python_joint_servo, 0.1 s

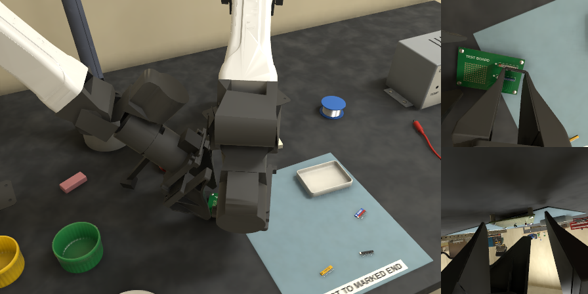R joints 64 12 129 -11 100 8, 268 81 18, 48 61 -64, -78 62 0, 66. L joints 35 30 89 75 92 -3, 306 139 43, -17 17 -97, 62 78 3, 22. Camera 695 -144 564, -64 38 -66, 51 86 0
right.servo_j([1.122, 0.216, 2.254, -0.198, 1.738, 0.144])
right.gripper.move(0.066)
left.servo_j([0.612, 0.524, 1.545, 1.317, 1.613, -0.051])
left.gripper.move(0.022)

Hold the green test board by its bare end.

right.servo_j([1.120, 0.225, 2.253, -0.199, 1.738, 0.144])
left.servo_j([0.615, 0.533, 1.545, 1.318, 1.614, -0.042])
left.gripper.move(0.019)
